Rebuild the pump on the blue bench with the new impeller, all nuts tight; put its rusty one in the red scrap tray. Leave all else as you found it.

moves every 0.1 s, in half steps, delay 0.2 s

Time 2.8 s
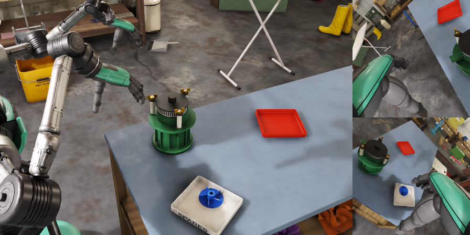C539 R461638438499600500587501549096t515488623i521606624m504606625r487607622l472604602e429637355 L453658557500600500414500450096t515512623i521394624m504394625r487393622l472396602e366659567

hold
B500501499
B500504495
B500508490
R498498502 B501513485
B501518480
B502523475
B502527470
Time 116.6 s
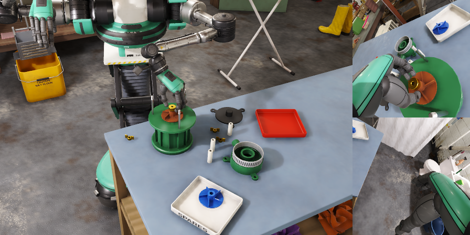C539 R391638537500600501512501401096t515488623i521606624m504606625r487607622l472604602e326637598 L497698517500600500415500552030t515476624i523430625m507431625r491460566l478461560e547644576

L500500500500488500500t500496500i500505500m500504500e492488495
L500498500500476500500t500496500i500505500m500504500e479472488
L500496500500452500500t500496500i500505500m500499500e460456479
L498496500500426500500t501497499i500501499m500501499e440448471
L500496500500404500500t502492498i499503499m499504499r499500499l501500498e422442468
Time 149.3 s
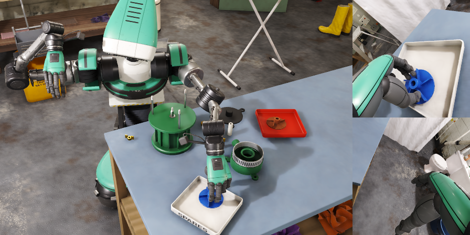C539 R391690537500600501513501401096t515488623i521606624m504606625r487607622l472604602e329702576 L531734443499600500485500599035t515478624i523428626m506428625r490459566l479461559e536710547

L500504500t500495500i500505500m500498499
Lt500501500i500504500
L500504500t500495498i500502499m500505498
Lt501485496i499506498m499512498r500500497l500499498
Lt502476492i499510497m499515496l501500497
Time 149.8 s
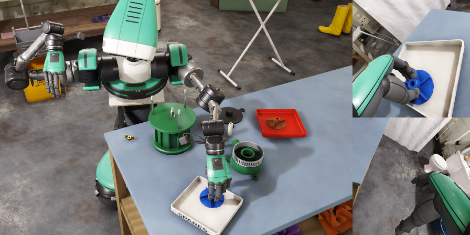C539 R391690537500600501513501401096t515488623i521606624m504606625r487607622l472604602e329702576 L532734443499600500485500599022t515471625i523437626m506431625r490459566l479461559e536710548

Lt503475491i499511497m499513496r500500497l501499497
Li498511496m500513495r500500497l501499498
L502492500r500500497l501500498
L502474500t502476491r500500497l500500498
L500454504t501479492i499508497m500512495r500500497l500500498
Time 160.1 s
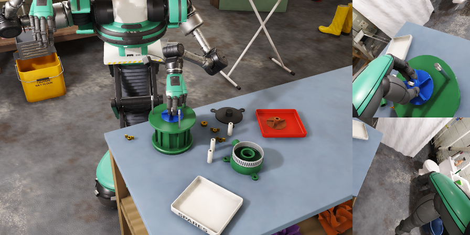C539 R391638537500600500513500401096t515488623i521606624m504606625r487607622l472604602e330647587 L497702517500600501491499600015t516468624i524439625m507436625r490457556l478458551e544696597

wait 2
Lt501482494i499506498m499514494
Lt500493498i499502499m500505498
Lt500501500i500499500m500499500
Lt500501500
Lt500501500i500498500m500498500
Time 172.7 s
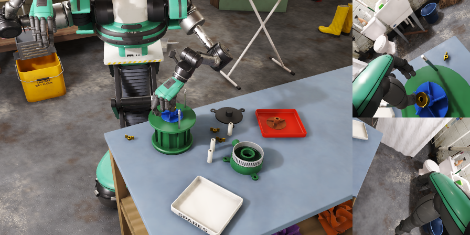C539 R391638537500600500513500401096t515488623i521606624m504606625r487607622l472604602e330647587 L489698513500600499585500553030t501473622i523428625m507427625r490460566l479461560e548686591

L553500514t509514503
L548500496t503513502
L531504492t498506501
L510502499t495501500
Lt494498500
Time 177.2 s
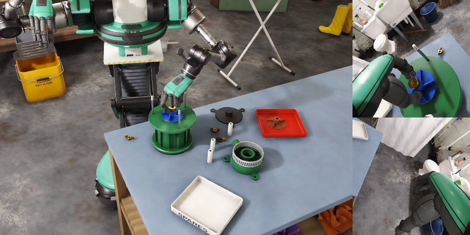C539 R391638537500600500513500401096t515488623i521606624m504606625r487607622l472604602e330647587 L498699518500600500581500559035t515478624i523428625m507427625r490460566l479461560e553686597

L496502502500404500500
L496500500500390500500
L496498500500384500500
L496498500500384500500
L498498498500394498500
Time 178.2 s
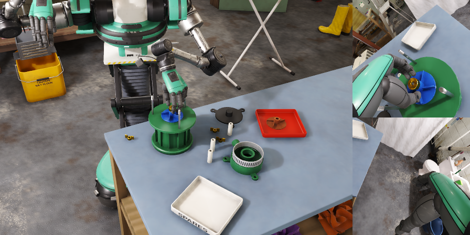C539 R391638537500600500513500401096t515488623i521606624m504606625r487607622l472604602e330647587 L496699517500600499439501579036t515478624i523428625m507427625r490460566l479461560e544681584

L504498500502440500500e495372456
L500500500502422500500e466370451
L500498498502400500500e440374451
L504496496500398500500e433398461
L502496496500414500500e442436473
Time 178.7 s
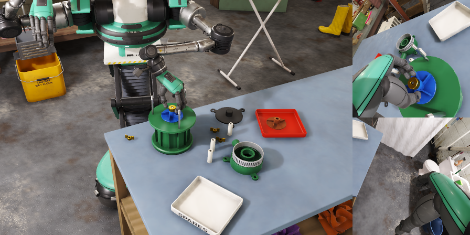C539 R391638537500600500513500401096t515488623i521606624m504606625r487607622l472604602e330647587 L497699517500600500405500532036t515478624i523428625m507427625r490460566l479461560e541648572

L502498500500448500500
hold
hold
hold
hold
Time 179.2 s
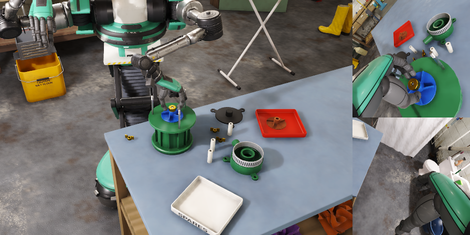C539 R391638537500600500513500401096t515488623i521606624m504606625r487607622l472604602e330647587 L497699517501600500402501482036t515478624i523428625m507427625r490460566l479461560e533640568

L498500502500502500500t500495500i500505500m500505500e500488502
L496500502500504502500e500486502
Li500505500m500505500e500488502
L500500500500504500500t500496500i500505500m500505500
L500500500500512500500t500496500i500505500m500505500e504484504
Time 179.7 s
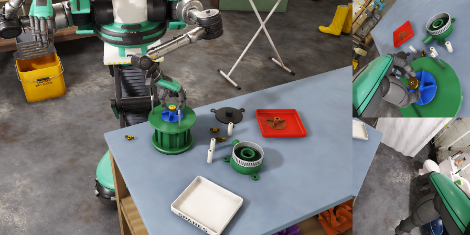C539 R391638537500600500513500401096t515488623i521606624m504606625r487607622l472604602e330647587 L497699517500600500401500484027t515474624i523432625m507432625r490460566l479461560e533638569

L500500500500526500500i500501500m500505500e506472506
L500498502500550500500t500496500m499500500
L500498502500574500500t500489497i499507498m499505498r500500499l500500499
L500500502500596500500t502477492i498514496m499511495r500500497l500500497e557476537
L502500502500608500500t503469486i497519493m499517492
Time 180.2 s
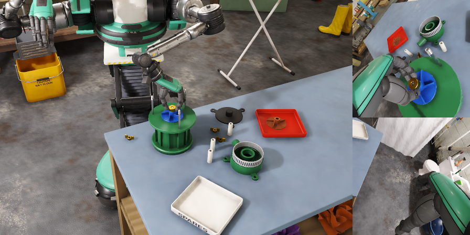C539 R391638537500600500513500401096t515488623i521606624m504606625r487607622l472604602e330647587 L497699517500600500400500509021t516471625i524434626m506435626r490460566l479461560e537633572

L502498504500616500500r500500497l501500497
L502498504500616500500t502470487i498519494m500517493r500500497l501499497e585496571
L502498504500604500500i498519493r500500497
L502498504500590500500r500500497l500500498
L502498502502582502500i497518493r500500497l500500498
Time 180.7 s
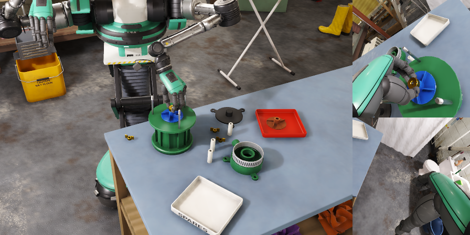C539 R391638537500600500513500401096t515488623i521606624m504606625r487607622l472604602e330647587 L497699517500600500449500586017t517468624i524437626m505436625r490460561l479460555e556630586

L502498502502580502500e544510554
L502498502500578502500r500499498l500499498
L502498502500578502500
L502500502502580502500
L504498502502580500500t502470487r499499499l500499499
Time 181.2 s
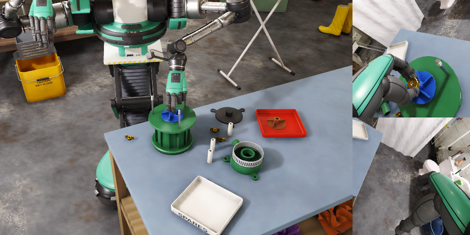C539 R391638537500600500513500401096t515488623i521606624m504606625r487607622l472604602e330646587 L497699518500600500518500598017t516468624i524437625m506436625r490459558l479459552e565634597

L504498502500580500500
L504498500500580502500
L502498500502580502500r500499499
L502498500502580502500e481522464
L502498500502580502500
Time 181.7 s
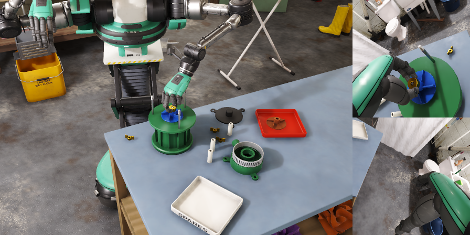C539 R391638537500600500513500401096t515488623i521606624m504606625r487607622l472604602e330647587 L498699518501600499577500564017t515469624i524437625m506436625r490458557l478458551e566639597

L502498500502580502500
L502498500502582500500
L502498498502582500500e452510444
L500498498500580500500
L500498498500580500500t503473489i497516495m500516493r500499499
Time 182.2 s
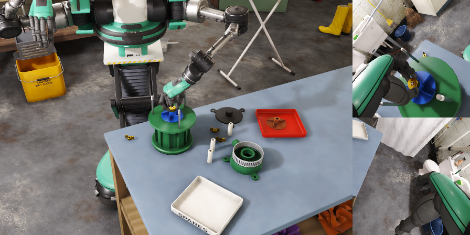C539 R391638537500600500513500401096t515488623i521606624m504606625r487607622l472604602e330647587 L498699517500600500600500499017t515469624i524437625m506436626r490458556l478458551e558644586

L500498498500580500500t502477491i498513495m500513494
L500498498500580498500t502474490i497515495m499515493e432500449
L500498500500580498500t502477491i498513495m499513494e429488452
L500498500500580498500t503474490i497515495m499515494
L498498498500570500500t503470488i497516494m500516493
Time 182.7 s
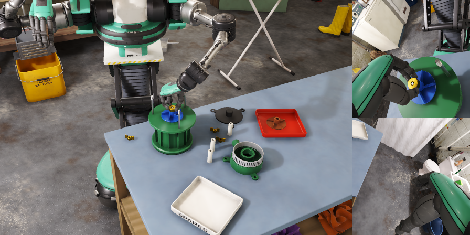C539 R391638537500600500513500401096t515488623i521606624m504606625r487607622l472604602e330647587 L498699517500600500576500435017t515469624i524437625m506436625r490457556l478458551e542645573

L498498500500556500500t502477492i498512496m500513495
L500498500500534500500t502475490i498514495m500514494
Lt502472488i498516494m499515493
L500498500t501478492i498512496m500512495
Lt501475490i498514495m499513494
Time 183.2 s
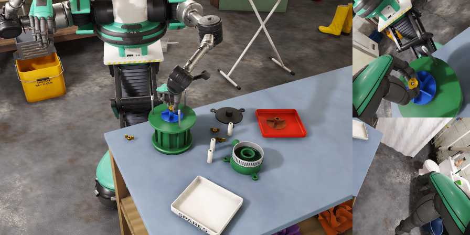C539 R391638537500600500513500401096t515488623i521606624m504606625r487607622l472604602e330647587 L498699517499600501538501407017t516469624i524437625m506436625r490457556l478458551e533645568

Lt502472488i497516494m499515493
Lt502469486i497517493m499516492
Lt502472488i497515494m500515493
L500496500t501478492i498512496m500512495
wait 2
L500496500498488500500t500489497i499506498m500506498e510490505
L500496500498470498500t501500500i500501500m500501500
L502496502498446498500t500501500i500499500m500499500
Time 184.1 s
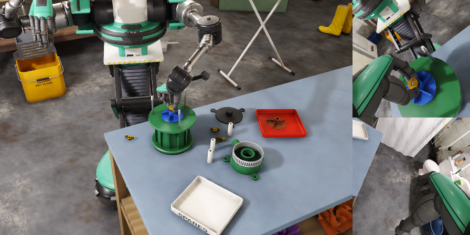C539 R391638537500600500513500401096t515488623i521606624m504606625r487607622l472604602e330647587 L498699517500600501538501408017t515469624i524437625m506436625r490457556l478458551e533644568

L502498502498424500500t501501500i500499500
L502500500498404502500t500502500i500498500m500499499e584498553
L502500500500390502500t500503500i500497500m500499499
L502500502500382502500t500507500i499493499m500494499r500502504l501502502e590488575
L500498504500380502500i499493499m500493499l501503503
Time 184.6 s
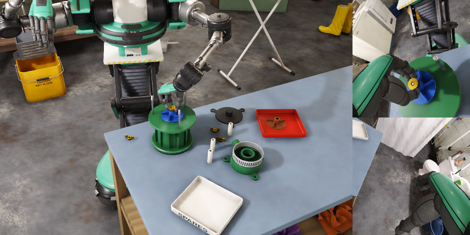C539 R391638537500600500513500401096t515488623i521606624m504606625r487607622l472604602e330647587 L498699517501600499584499445023t515472624i524434626m506433626r490457556l478458551e549644578

L500498504498380502500i500496500m500496500r500502507l500502505
L498500504498384502500t500501500m501500500l500501504e556470577
L498498504498400502500r500500502
L498498504498422502500m500501500r500500502l501500502
L498500502498454502500r500500502
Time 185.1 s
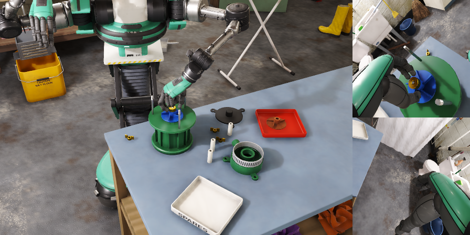C539 R391638537500600500513500401096t515488623i521606624m504606625r487607622l472604602e330647587 L498699517501600500591499542035t515478624i524428625m506428625r490459563l478461556e565637596

Ll500500502
L500500500500496500500r500500502
hold
hold
hold
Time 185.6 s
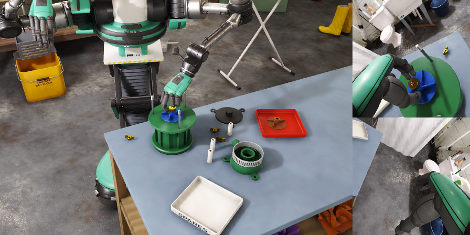C539 R391638537500600500513500401096t515488623i521606624m504606625r487607622l472604602e330647587 L498698518500600499575500566035t515478624i524428625m506428625r490459565l478461559e566636598

hold
hold
L500502500
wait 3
L500500500502502500500t500496500i500505500m500504500
L500500500502504500500
Lt500496500i500506500m500504500
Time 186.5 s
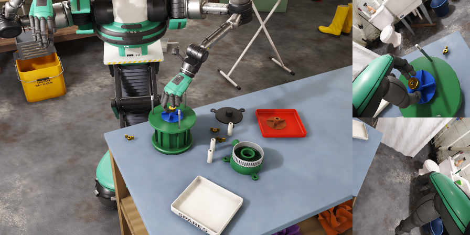C539 R391638537500600500513500401096t515488623i521606624m504606625r487607622l472604602e330647587 L498699518500600499576500565035t515478624i524428625m506428625r490459566l478461559e566636598

L500498500500504500500t500496500i500506500m500504500
L500498500500512500500i500506500m500499500
L502500500500524500500t500496500i499501500
L502500500500548500500t500496500
L502500500500570500500t500496500e481520466
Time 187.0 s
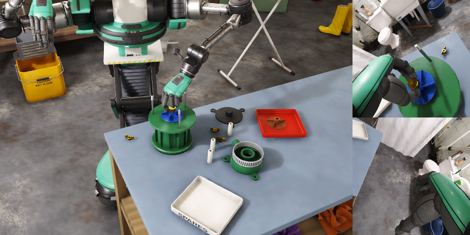C539 R391638537500600500513500401096t515488623i521606624m504606625r487607622l472604602e330647587 L498699518500600500580500560023t515472624i524436626m506432625r490459566l478461559e566637597

L502500498502582502500t500496500
L500500498502584502500t500490497i499509497m500505498r500500499
L500500498500582500500t501479492i498516495m500511496r500500497l501499498
L500500498500580500500t502469486i498520493m500515494e450508446
L500498496500580500500i498517494r500500497l501499497
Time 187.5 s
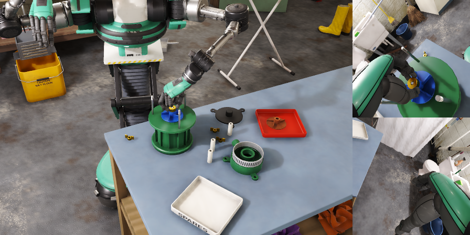C539 R391638537500600500513500401096t515488623i521606624m504606625r487607622l472604602e330647587 L498699518500600501600500503019t517468624i523436625m506432624r490459565l478461559e559643587

L498498496500582500500m499514494r500500497
L498498496500582500500t499471487m499514495l500500498
L498498498500580498500r500500497l500500498e429496452
L498498498498578498500
L498498498498572498500t495471486i497516494r500499497l500499498
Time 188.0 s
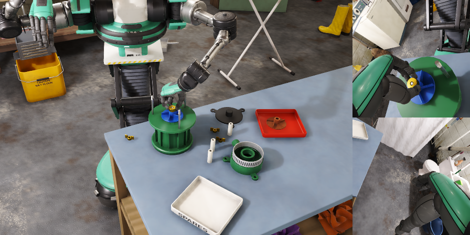C539 R391638537500600500513500401096t515488623i521606624m504606625r487607622l472604602e330647587 L498699517499600501578501438014t521466624i524438625m505435624r490459561l479460555e543644573

L498498498500548498500t493472487i497517494m501511496l500499498
hold
Lt490473487i497515494m501511495r499499498l500499498
hold
hold
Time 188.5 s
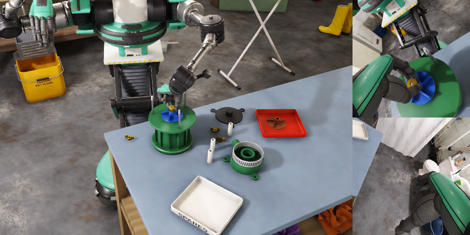C539 R391638537500600500513500401096t515488623i521606624m504606625r487607622l472604602e330647587 L498699517499600501547501412012t523464623i524439625m505436624r490459558l478459552e535644569

L498498500500500500500t489474487i497515495m501512495r500499499
hold
Lt487473487i498514495
hold
Lt494484494i499508497m501508497
Lt499497499i499500500m500502499
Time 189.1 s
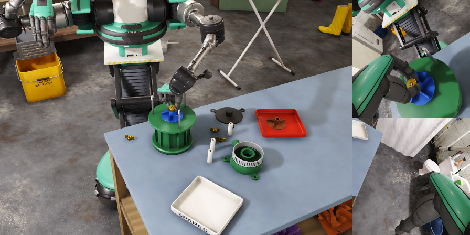C539 R391638537500600500513500401096t515488623i521606624m504606625r487607622l472604602e330647587 L499699517499600501548502412011t522464623i524440625m505435624r490457556l478458551e535645569

Lt501501500i499498501m500499500
Lt500501500i499497500
Lt499502500i499497500m500498500
Lt499502500i499497500m500498500
Lt496509500i500492500m500493500r500502502l500501502
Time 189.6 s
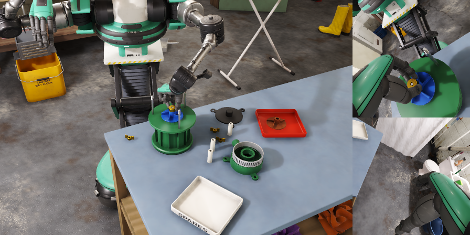C539 R391638537500600500513500401096t515488623i521606624m504606625r487607622l472604602e330647587 L498699517499600501547502412016t524467623i524437625m505434624r490457556l478458551e535645569

Lt493511501i500491500m501494501r500501504l500501503
Lt492510501i500494500m501497501r500503505l501503504
Lt495504501i500499500m501501501r500501506l501501505
L502500500500494498500t498500500
L500498500498482498500r500499503l500500503
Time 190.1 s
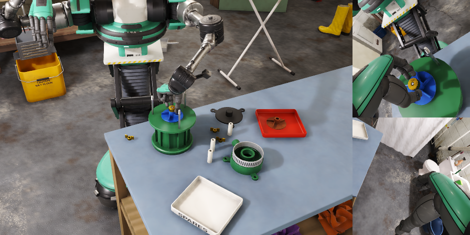C539 R391638537500600500513500401096t515488623i521606624m504606625r487607622l472604602e330647587 L498699517499600501547501412036t516479624i523428625m506427625r490460560l478461555e535644569

L498488500498474498500r500500502
L500472500498482500500r500500502l500500502
L504460498500486500500
L515464493500480500500r500500501
L527476488500468500500
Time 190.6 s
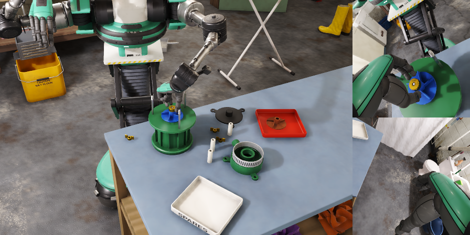C539 R391638537500600500513500401096t515488623i521606624m504606625r487607622l472604602e330647587 L498696517500600500558500419034t516478624i524429625m506429626r490460565l478461559e538643571

L537488485500462500500e527490516
L539494483500460500500
L541498483500460500500
L539500483500460500500
L539500483500460500500
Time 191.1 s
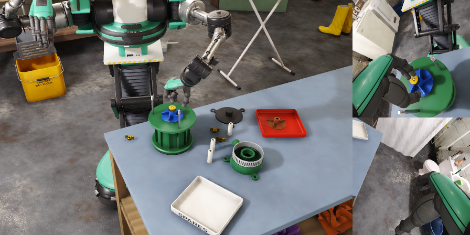C539 R391638537500600500513500401096t515488623i521606624m504606625r487607622l472604602e330647587 L505691513500600501579500439034t516478624i524429625m506429626r490460566l478460559e544641574

L541502483498460500500
L541504483498460500500
L541504483500460500500
L539504483500460500500e524498524
L539506483500460500500e523496520
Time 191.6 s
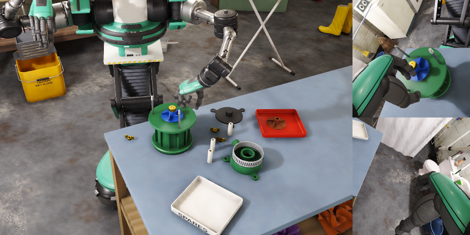C539 R391638537500600500513500401096t515488623i521606624m504606625r487607622l472604602e330647587 L516692509500600500595500470034t516478624i524429625m506429626r490460566l478460559e551643579

L539508485498460500500
L539510485498460500500
L539510485500460500500
L539512483500460500500
L539512483500460500500
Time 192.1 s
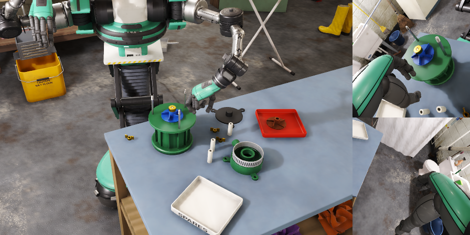C539 R391638537500600500513500401096t515488623i521606624m504606625r487607622l472604602e330647587 L526694505500600500600500505034t516478624i524429625m506429626r490460566l478460559e557643585

L539514485498460498500
L537516485498460498500
L537518485500460500500e515498517
L537518485500460500500
L537518485500460500500
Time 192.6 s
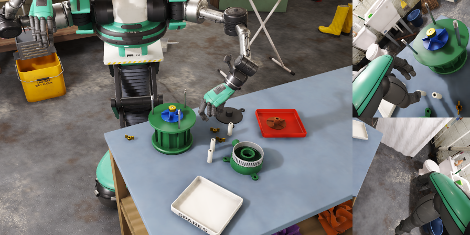C539 R391638537500600500513500401096t515488623i521606624m504606625r487607622l472604602e330647587 L535697501500600500592500539034t516478624i524429625m506429626r490460566l478460559e561644590

L535518485498460500500
L535520485498460500500
L535520487498460498500
L533522487500460498500
L533522485500460500500e505496510
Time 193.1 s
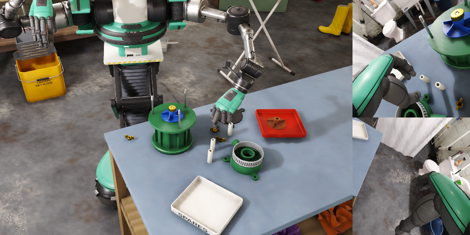C539 R391638537500600500513500401096t515488623i521606624m504606625r487607622l472604602e330647587 L545702497500600500572500569034t516478624i524429625m506429626r490460566l478460559e564645594

L535524485500460500500e503494508
L535524485498460500500
L533524487500462498500
L533524487500460498500
L533522487500460498500
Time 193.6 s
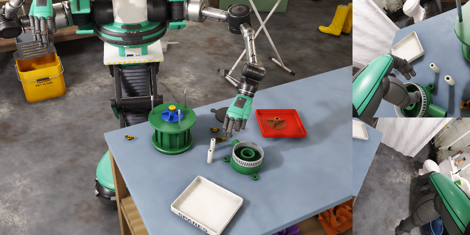C539 R391638537500600500513500401096t515488623i521606624m504606625r487607622l472604602e330647587 L553708493500600500544500590034t516478624i524429625m506429626r490460566l478460559e565644595

L533522487498460500500
L533522485498460500500
L533524485498460500500e489490483
L533524487500460498500e487490485
L531520486500464498500e489502487
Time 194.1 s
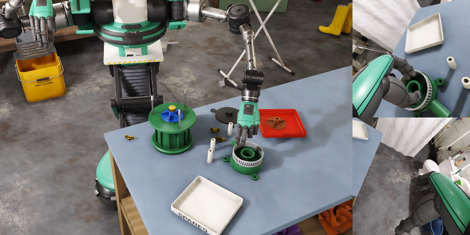C539 R391638537500600500513500401096t515488623i521606624m504606625r487607622l472604602e330647587 L562715489500600500511500599034t516478624i524429625m506429626r490460566l478460559e564643593

L525518490500470500500
L515510493
L504504498500494500500
L500498500
hold
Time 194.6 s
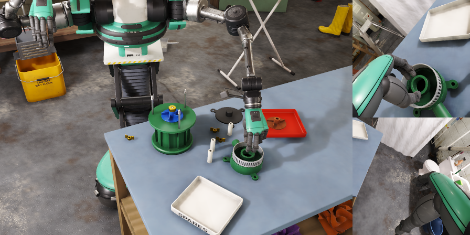C539 R391638537500600500513500401096t515488623i521606624m504606625r487607622l472604602e330647587 L568719487499600500487499599034t516478624i524429625m506429626r490460566l478460559e562644591

hold
hold
L502520498t499504500i500496500m500495500
L504538494t499510500i500490500m500490500
L502550496t500510500i500490500m500490500
L500544496t500507500
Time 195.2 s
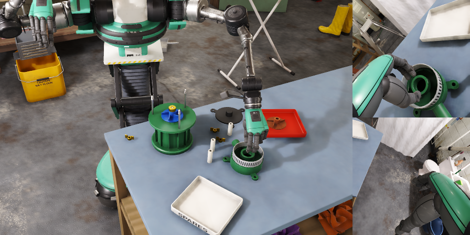C539 R391638537500600500513500401096t515488623i521606624m504606625r487607622l472604602e330647587 L568721487500600501487499599038t515480624i524426625m506426626r490460566l478460559e561646589

L500528500
hold
hold
hold
hold
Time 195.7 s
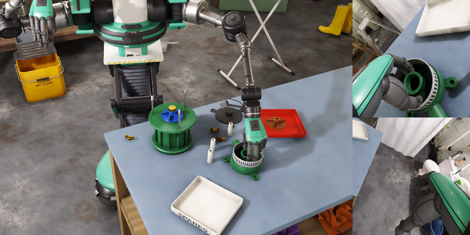C539 R391638537500600500513500401096t515488623i521606624m504606625r487607622l472604602e330647587 L568728486500600501487499599055t515488624i524418625m506419626r490460566l478460559e560649588

Lt500494500i500505500m500505500
hold
Li500505500m500506500
Lt500501500i500501500m500501500
Lt501482497i499508499m500509498r500500499l501500499
Lt503464489i498517496m500517494r500500497l501500497
Lt505452481i498524494m499523491
Lr500500497
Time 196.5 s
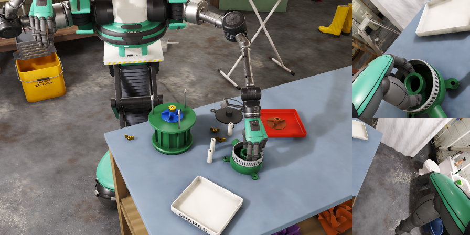C539 R391638537500600500513500401096t515488623i521606624m504606625r487607622l472604602e330647587 L568728486500600501487499599044t515482624i523423625m506424625r490460565l479460558e560649588

L500486500t505453480i498526493m500525491r500500497l500500498
L498466500l501500498
L488436505r500500497l501499498
L471410514500498500500r500500497l500499498
L452398522
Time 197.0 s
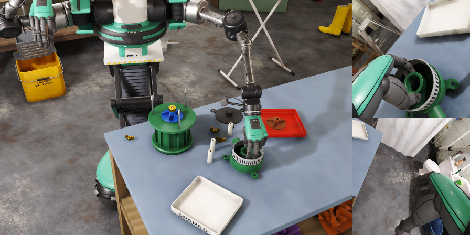C539 R391638537500600500513500401096t515488623i521606624m504606625r487607622l472604602e330647587 L567723486500600501487499599042t514481624i525423625m507424625r490460560l479460555e561646590

L438398529500498498500t507453480r500499498l500500498
L427404534500498498500
L421408536500498500500r500499498l500499498
L419412536500498502500
L417414538
